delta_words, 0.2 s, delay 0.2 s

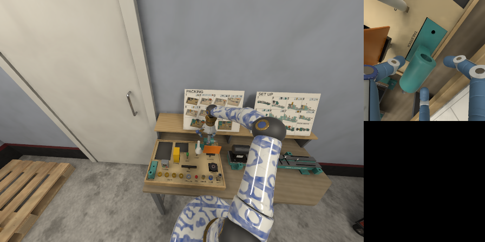R 182 678 565, 2 100 1, 6 -1 100, 73, tips 0 -44 147, 38 22 146, -38 22 146. Base. Head 4 42. Camera 813, 0 67 74, 100 0 0

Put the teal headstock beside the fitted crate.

R right 32 up 69 near 8 tipaway 0 open 4t500497499i503501500m497501500 B500500500
